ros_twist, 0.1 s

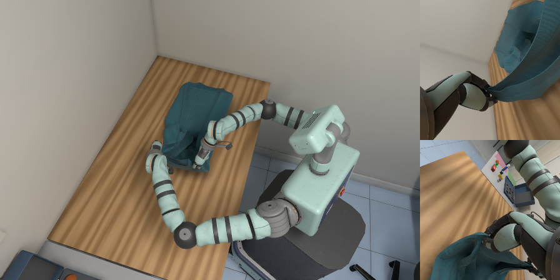R 476 187 940, 18 -5 -98, -9 99 -7, 0, tips 14 35 103, 18 47 105, 4 47 104. L 677 277 941, 47 5 -88, -53 82 -23, 0, tips 13 -38 103, 19 -48 105, 4 -42 103. Base. Camera 85 660 2061, 33 -45 -83, -76 -65 5

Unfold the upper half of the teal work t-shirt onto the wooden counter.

right_twist: {linear: {x: -0.053, y: 0.103, z: -0.147}, angular: {x: -0.18, y: -0.05, z: 0.39}}
right_gripper: {position: 0.000}
right_thumb: {thumb_x: 0.000, thumb_y: 0.020, thumb_z: -0.020}
right_index: {index_x: 0.001, index_y: -0.012, index_z: -0.009}
right_middle: {middle_x: -0.001, middle_y: -0.015, middle_z: -0.004}
left_twist: {linear: {x: -0.052, y: 0.110, z: -0.153}, angular: {x: -0.26, y: -0.01, z: -0.09}}
left_gripper: {position: 0.000}
left_thumb: {thumb_x: 0.000, thumb_y: 0.000, thumb_z: 0.000}
left_index: {index_x: 0.000, index_y: 0.000, index_z: 0.000}
left_middle: {middle_x: 0.000, middle_y: 0.000, middle_z: 0.000}
cmd_vel: {linear: {x: 0.000, y: 0.000}, angular: {z: 0.00}}
